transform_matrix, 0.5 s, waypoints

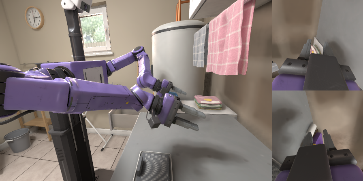R 612 -241 1017, 93 -2 -35, 36 0 93, 36. L 598 23 1011, 89 -1 -45, -45 2 -89, 40. Base. Camera 508 -629 1222, -22 94 -25, 98 21 -6
right matrix: 0.024 0.355 0.935 0.612 1.000 -0.004 -0.024 -0.241 -0.005 0.935 -0.355 1.017; gripper: 0.036
left matrix: -0.014 -0.447 0.894 0.598 -1.000 0.015 -0.008 0.023 -0.010 -0.894 -0.447 1.011; gripper: 0.040
base: 0.000 0.000 0.000

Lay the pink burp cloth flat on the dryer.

right matrix: 0.022 -0.124 0.992 0.615 1.000 0.005 -0.021 -0.258 -0.002 0.992 0.125 1.060
left matrix: -0.014 0.071 0.997 0.613 -1.000 0.002 -0.014 -0.034 -0.003 -0.998 0.070 1.051
